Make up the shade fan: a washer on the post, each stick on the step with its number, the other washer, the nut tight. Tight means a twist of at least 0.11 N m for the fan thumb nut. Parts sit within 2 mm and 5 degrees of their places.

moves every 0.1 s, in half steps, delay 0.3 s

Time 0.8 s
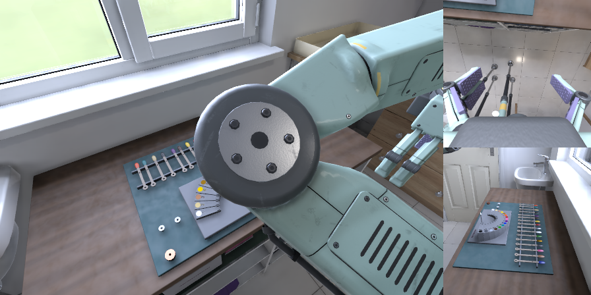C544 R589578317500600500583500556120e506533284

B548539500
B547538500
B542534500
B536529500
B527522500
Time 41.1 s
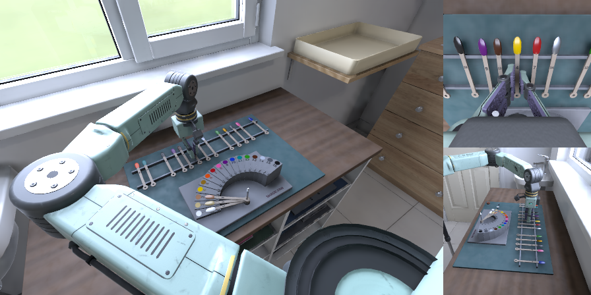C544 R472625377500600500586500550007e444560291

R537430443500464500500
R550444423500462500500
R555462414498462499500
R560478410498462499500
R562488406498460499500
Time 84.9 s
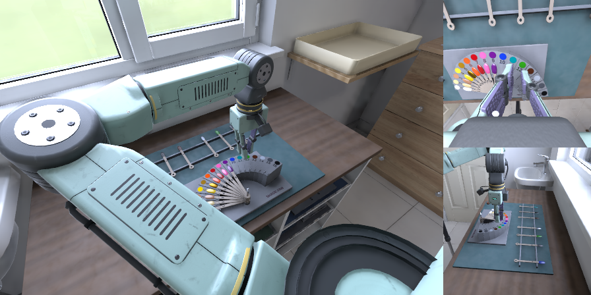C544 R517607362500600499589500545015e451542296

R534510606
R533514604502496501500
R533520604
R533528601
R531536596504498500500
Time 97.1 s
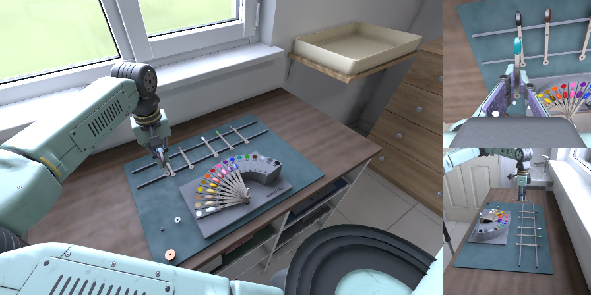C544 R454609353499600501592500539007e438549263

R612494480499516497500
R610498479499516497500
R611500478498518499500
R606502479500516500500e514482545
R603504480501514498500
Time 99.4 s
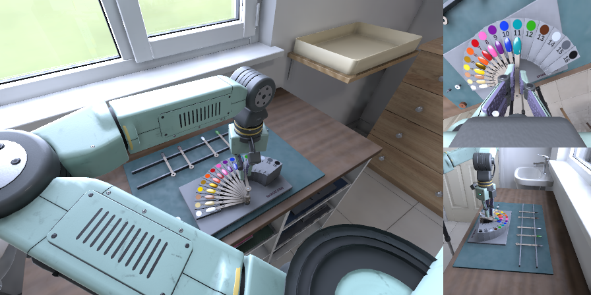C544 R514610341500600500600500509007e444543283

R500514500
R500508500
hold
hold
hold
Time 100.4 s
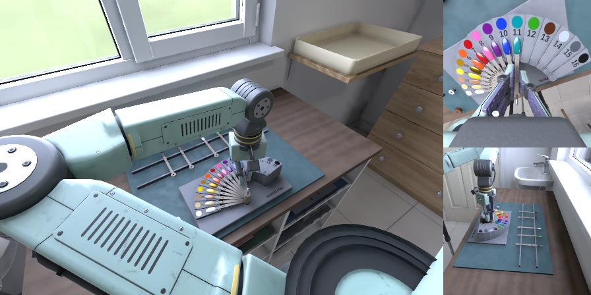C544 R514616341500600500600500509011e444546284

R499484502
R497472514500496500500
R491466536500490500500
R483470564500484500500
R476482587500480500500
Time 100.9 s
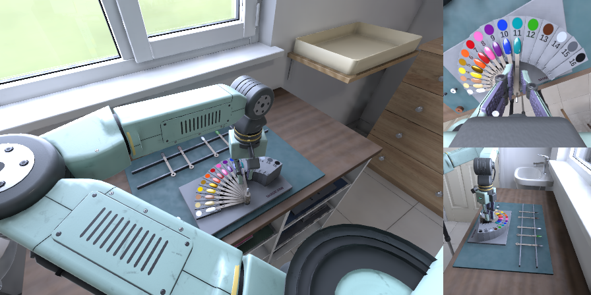C544 R514613341500600500600500509015e444545284

R473494602500478500500
R472502606500478500500
R472506606502478501500
R472512603502478501500
R471520605502478501500
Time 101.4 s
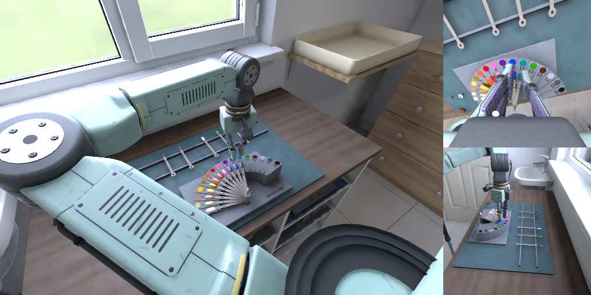C544 R509608358500600499597500523015e448543292

R474532600502478501500
R478544584502480501500
R486552558502482501500
R491548532503488502500
R496534511503494502500
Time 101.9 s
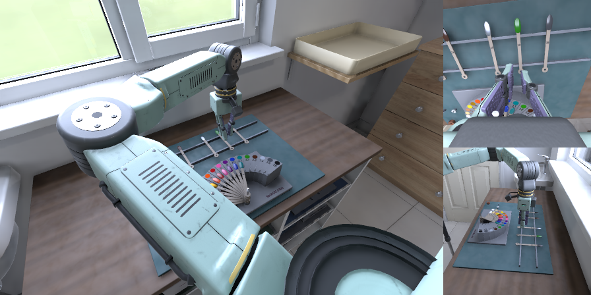C544 R501613387500600499590500544015e456548308

R499520502
hold
hold
R500500500
hold
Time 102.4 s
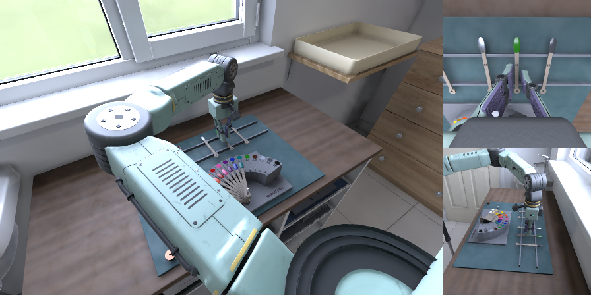C544 R500622393500600500586500550015e459553313

hold
R500510500
R500518500
R500520500
R500514500
R500508500
R500504500
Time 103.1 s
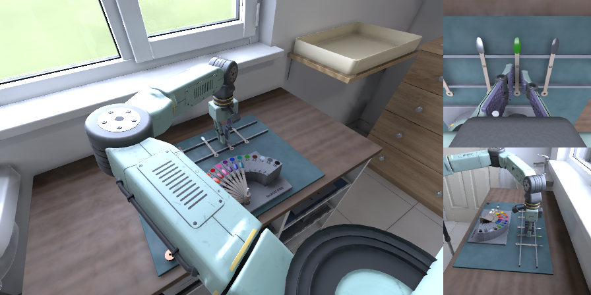C544 R500625393500600500586500550015e459554313

hold
R500500500500500500486
hold
hold
hold
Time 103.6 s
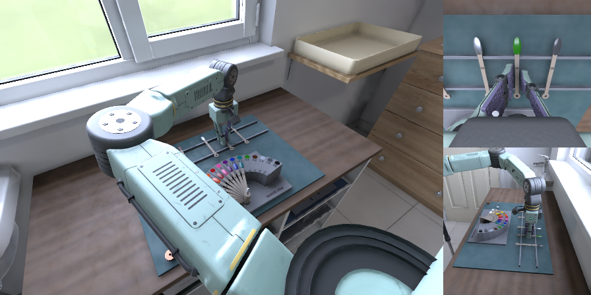C544 R500626393500600500586500550015e459555313

hold
hold
R500494500
R500482500
R502460492500508500500
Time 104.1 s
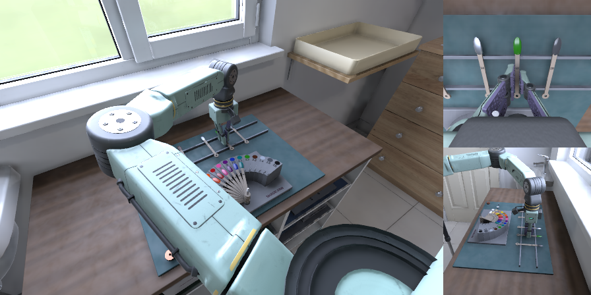C544 R500626393500600500587500550008e459555313

R506436481500516500500
R514424459500524500500
R521432434498528499500
R526446413498530499500
R531460400498532499500
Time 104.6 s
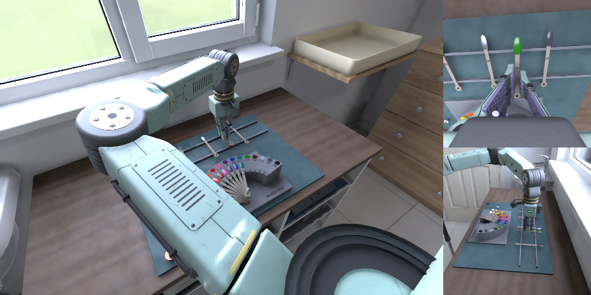C544 R501616391500600501590500544007e459551311

R533476397498530499500
R534488391498532499500e473480441
R533494392497530501500e474486444
R533498392497530501500e477494451
R532504403497528498500e481500457
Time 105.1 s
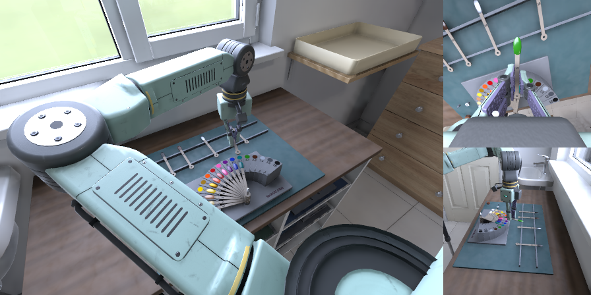C544 R508605367500600501598500518007e451544298

R524508420497524498500e485504466
R517510445497516498500
R509514471498508499500
R506514490
R501512498
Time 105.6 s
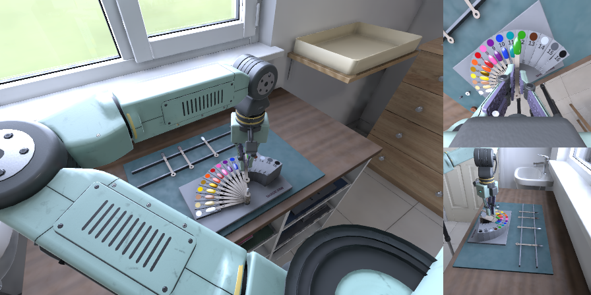C544 R515605343500600501600500494007e446541286

R500508500
hold
hold
hold
hold
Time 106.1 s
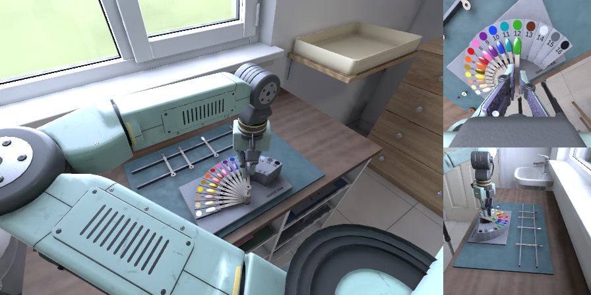C544 R516608341500600500600500492007e445543285

hold
R500504500
R500512500
R500522500
R500526500
R500526500
R500522500
R500512500
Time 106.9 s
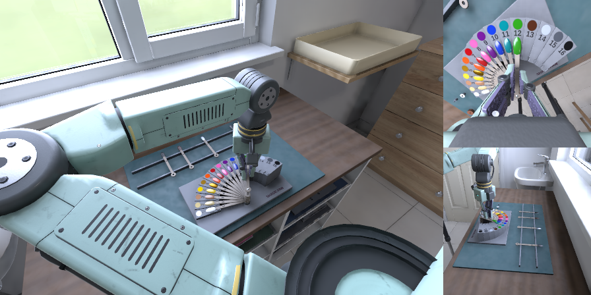C544 R516611341500600500600500492007e445544285

hold
R500500500
hold
R500500500500502500510
R500500500500502500507
R500500500500500500500
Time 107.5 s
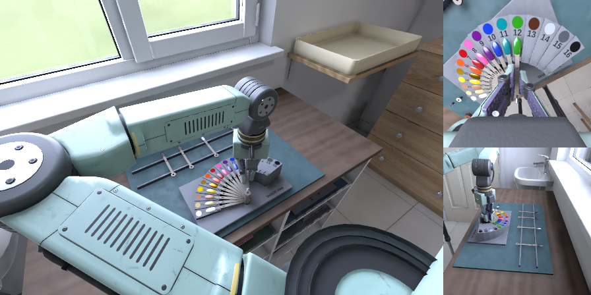C544 R516615341500600500600500492007e445546285

hold
R500498500
R500490500
R495480504500498500500
R475476516500490500500
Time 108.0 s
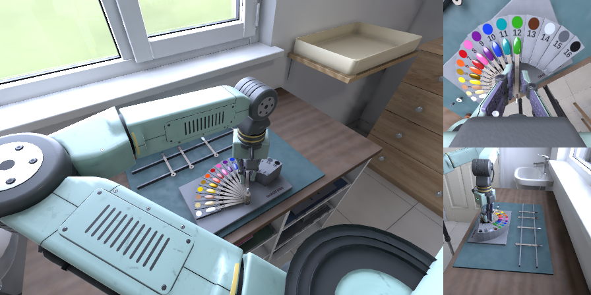C544 R516615341500600500600500492015e445546286

R451478530500482500500
R426484546500476500500
R412492554500472500500
R402500560500470500500
R401504561500468500500
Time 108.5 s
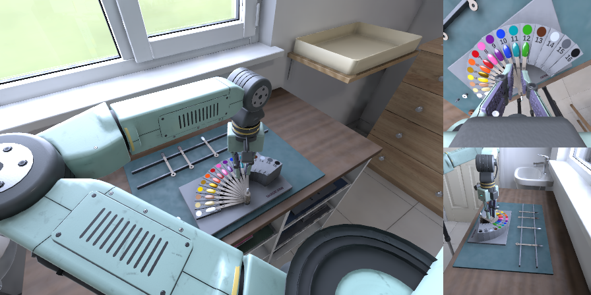C544 R511610344500600500600500498015e444545283

R401508561501468503500
R403512562501470503500
R404520561502468501500
R410530557502470501500
R426542546501472503500
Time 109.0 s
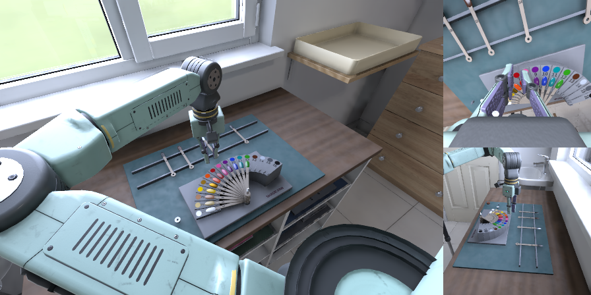C544 R487610359501600500597499525015e443547280

R452548533501478503500
R477542517502486501500
R492530507
R500514500
hold
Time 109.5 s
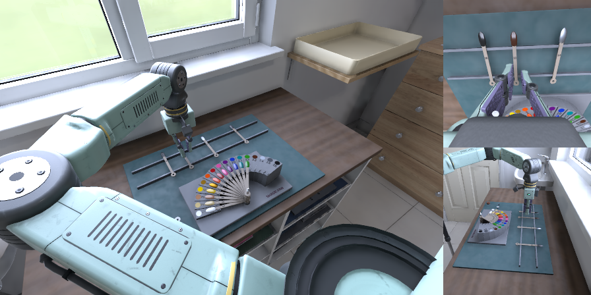C544 R466618372501600499588500548015e443552285

hold
hold
hold
R500508500
R500516500
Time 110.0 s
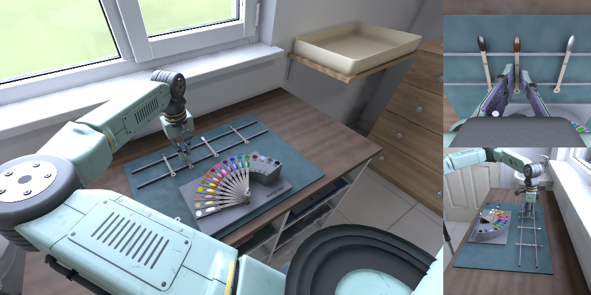C544 R465622372500600500587500550015e443554285

R500520500
R500516500
hold
hold
R500500500500500500486
hold
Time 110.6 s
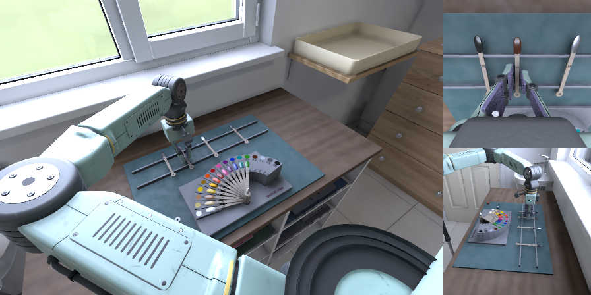C544 R465626372500600500587500550015e442556285

hold
hold
hold
hold
R500498500
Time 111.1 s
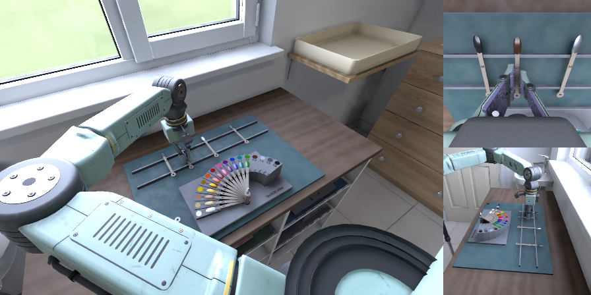C544 R465626372500600500587500550008e442556285

R500488500
R503474499500504500500
R510452494500512500500
R521436487500522500500
R542432473500528500500
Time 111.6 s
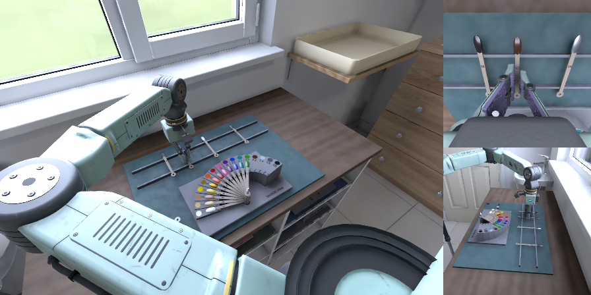C544 R465626372500600500587500550007e442556285

R565436461500532500500
R582452452500534500500
R587466448498536499500
R589480444498536499500
R594486443498534499500
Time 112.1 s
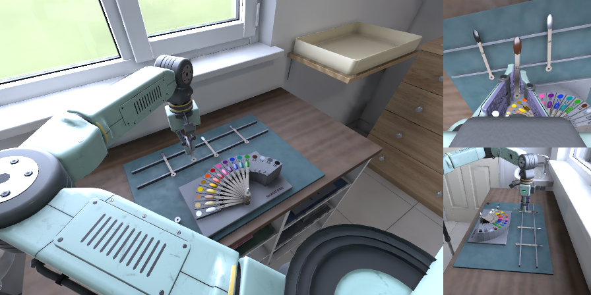C544 R472612368500600501594500535007e443548282

R593492445498534499500
R592496446498534499500e508486511
R593502445498534499500
R588502449498532499500
R573506456498526499500
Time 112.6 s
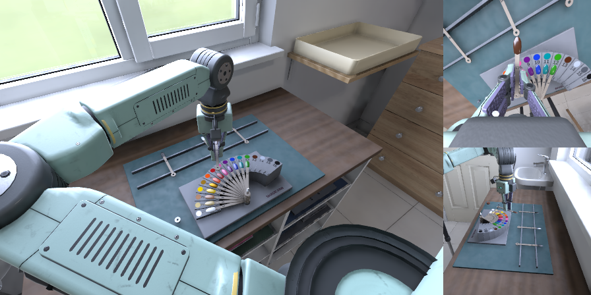C544 R494605355499600501600501505007e443544280

R553508468499520497500
R529512482499512497500
R513514493
R504512500
R502508501
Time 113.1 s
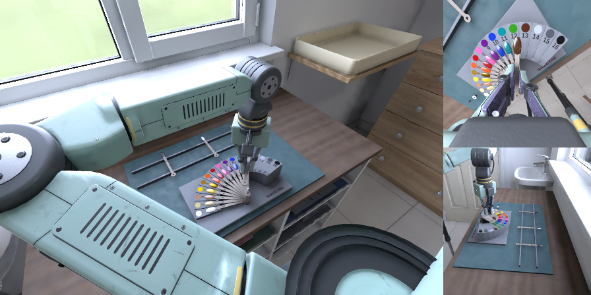C544 R516605341499600500597501477007e446542285

R500504500
hold
hold
hold
hold
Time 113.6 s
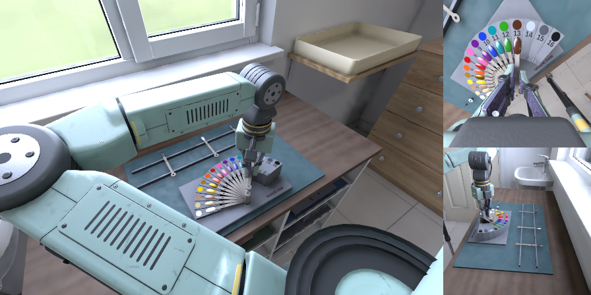C544 R518608340500600500597500474007e446544286

hold
R499502497
R499508497
R500512500
R500508500
hold
R500500500
hold
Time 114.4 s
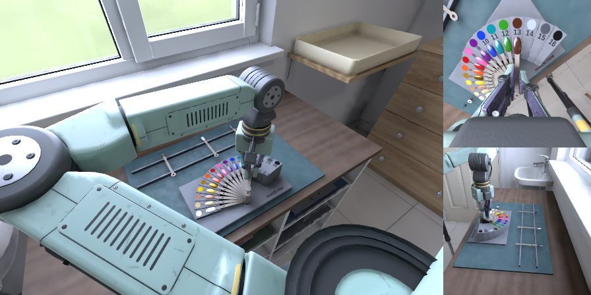C544 R518610340500600500597500475007e445544286

R500502500
R500510500
R500520500
R500522500
R500520500
hold
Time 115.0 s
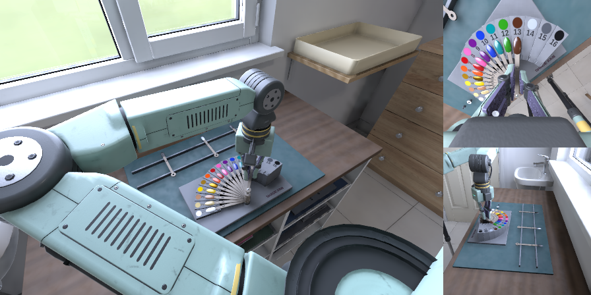C544 R518611340500600500597500475007e445545286

hold
hold
R500500500500500500510
R500500500500500500507
hold
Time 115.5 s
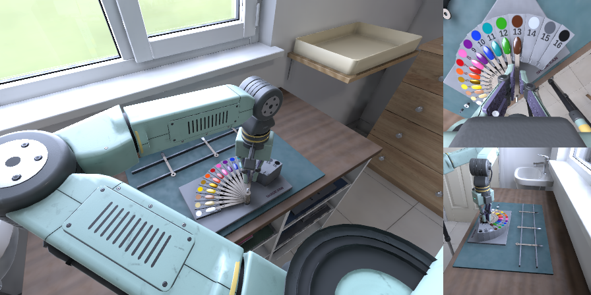C544 R518614340500600500597500475007e445547287

hold
R500494500
R499484502
R490478513500492500500
R477476533500482500500
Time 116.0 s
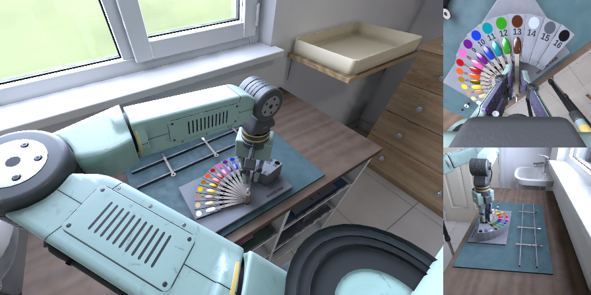C544 R518614340500600500597500475015e445546287

R460482555500472500500
R446488575500466500500
R439496585500462500500
R438502587500460500500
R438506587502460501500
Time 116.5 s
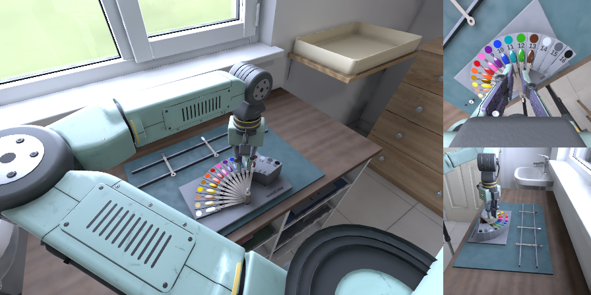C544 R512609348500600500599500489015e446544287

R438510587502460501500
R440518586502460501500
R441528584502460501500
R446540575502462501500
R463548553502468501500
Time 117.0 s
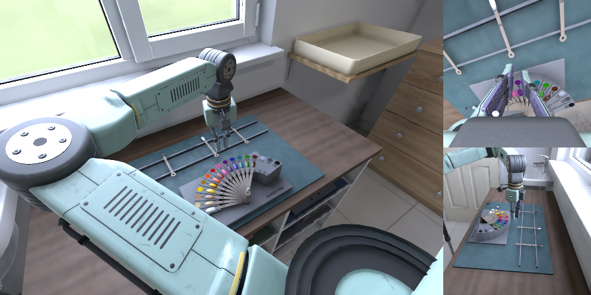C544 R496610371501600499597499524015e448546293

R478548531501476503500
R492536514
R498522503502496501500
hold
hold
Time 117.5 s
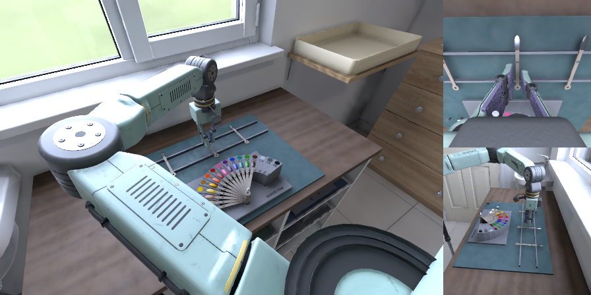C544 R486621385500600499586500550015e451552302

hold
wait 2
R502510501
R502518501500502500500
R502520501
R500514500
